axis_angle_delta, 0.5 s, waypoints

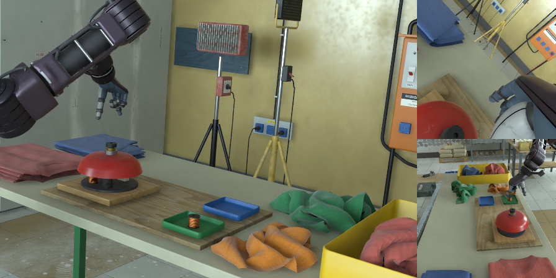R 525 -25 238, 0 0 -100, 100 9 0, 61, tips 13 -11 103, 13 89 104, 5 37 63, -8 34 56, -18 33 50. Base. Camera -644 -1062 505, 84 51 -20, 53 -84 7

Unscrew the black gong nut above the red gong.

position: 0.0 0.0 -1.2; gripper: 6.1; thumb: 0.0 0.0 0.0; index: 0.0 0.0 0.0; middle: 0.0 0.0 0.0; ring: 0.0 0.0 0.0; little: 0.0 0.0 0.0
